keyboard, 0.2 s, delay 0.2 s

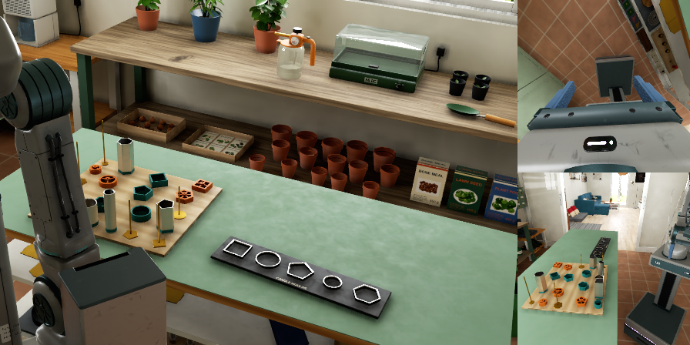R -565 820 1149, 0 100 0, 83 0 56, 110. Base. Camera 1047, 3 49 87, 100 -6 0

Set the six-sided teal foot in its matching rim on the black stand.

B 16 -1 -4.5
